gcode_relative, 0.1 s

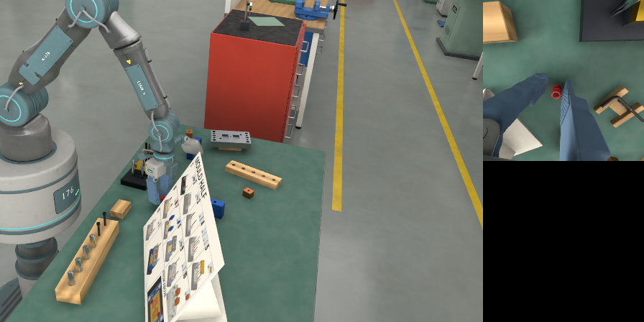R 482 23 21, 0 0 -100, 35 94 0, 28. Base. Camera 906 -1093 924, -14 83 -53, 97 23 11

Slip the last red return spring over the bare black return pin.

G91 G1 X0.0 Y0.0 Z0.0 A0.0 B0.0 C0.0 S1.8
